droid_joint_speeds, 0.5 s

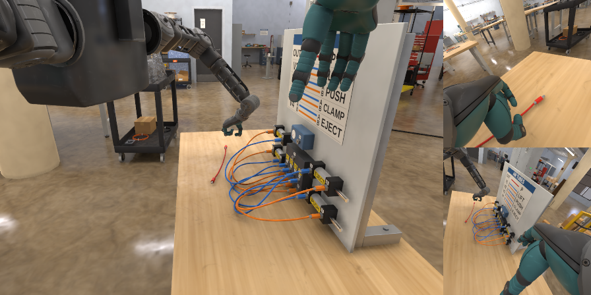R joints 107 62 -94 95 -53 75 148, 512 -244 513, -17 7 -98, 39 92 0, 96, tips 15 -12 123, 21 106 124, 4 106 125, -13 107 122. L joints 41 86 -87 91 -106 80 13, 231 638 100, 6 25 -97, 100 -8 5, 9, tips 17 -30 106, 18 -64 108, 7 -44 74, -10 -40 66. Torso joints 570. Base. Camera 478 -629 575, -22 90 -38, 97 24 0

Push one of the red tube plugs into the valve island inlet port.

[0.00, 0.00, 0.00, 0.00, 0.00, 0.00, 0.00, 0.00, 0.000, 0.000, 0.000, 0.000, 0.000, 0.000, 0.000, 0.000, 0.000, 0.000, 0.000, 0.000, -0.10, -0.23, -0.16, -0.61, 0.38, -0.17, -0.01, 0.90, 0.000, 0.000, 0.000, 0.000, 0.000, 0.000, 0.000, 0.000, 0.000, 0.000, 0.000, 0.000, 0.002, 0.000, 0.000, 0.000]
